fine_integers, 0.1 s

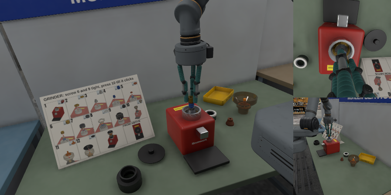R 422 186 221, 0 0 -100, -75 66 0, 22. Base. Camera -139 465 542, 88 -18 -44, -25 -96 -12
42190,18610,22056,12984,-28595,41,2216,0,0,0

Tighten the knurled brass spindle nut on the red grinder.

42192,18602,22058,13014,-28587,52,3238,-1,-13,-1
